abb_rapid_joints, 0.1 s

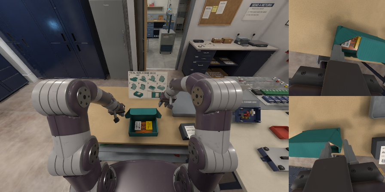R joints -3 19 5 104 16 41 -13, 487 -128 1114, 19 19 -96, 11 -98 -17, 35. L joints 2 16 4 125 29 23 -21, 433 164 1068, 26 -17 -95, 8 -98 20, 0. Torso joints 767. Base. Camera 25 1 1647, 72 1 -69, 1 -100 0
T_ROB_R: MoveAbsJ [-2.9,19.4,4.9,104.2,15.9,40.8,-13.4], vmax, fine, tool0;
T_ROB_R: g_MoveTo 34.8;
T_ROB_L: MoveAbsJ [2.5,15.5,3.9,125.2,28.6,22.8,-21.4], vmax, fine, tool0;
T_ROB_L: g_MoveTo 0.0;
Set_torso [767.4];
Set_base [0.0,0.0,0.0];

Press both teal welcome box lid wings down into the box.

T_ROB_R: MoveAbsJ [-3.2,21.2,5.6,103.5,18.3,39.0,-7.6], vmax, fine, tool0;
T_ROB_R: g_MoveTo 0.0;
T_ROB_L: MoveAbsJ [1.6,21.1,-1.0,115.2,20.4,33.9,-10.3], vmax, fine, tool0;
Set_base [0.1,0.2,0.0];
